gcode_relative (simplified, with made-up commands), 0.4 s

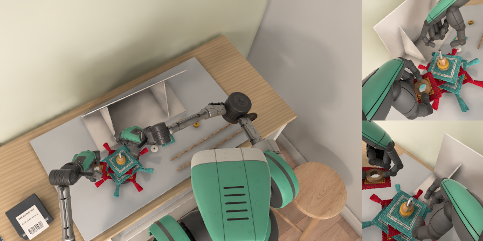R 477 138 967, -7 29 -95, 97 25 0, 25, tips 16 19 106, 17 75 108, 6 43 71, -10 40 62, -22 40 55. L 466 264 971, -17 -20 -96, -77 63 1, 18, tips 17 -24 107, 18 -68 108, 6 -45 63, -10 -43 56, -22 -41 51. Base. Camera -45 374 2261, 35 -33 -88, -57 -82 8

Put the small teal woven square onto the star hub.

T1 G91 G1 X11.8 Y-85.2 Z-30.4 A-1.1 B-0.4 C-0.1 S26.2
T1 M100 (middle) 0.0 -0.2 1.0
T1 M100 (ring) 0.1 -0.3 2.6
T1 M100 (little) 0.8 -1.1 4.2
T2 G91 G1 X2.7 Y-64.1 Z35.9 A-0.2 B-0.1 C-0.7 S2.6
T2 M100 (thumb) 0.0 -1.0 0.0
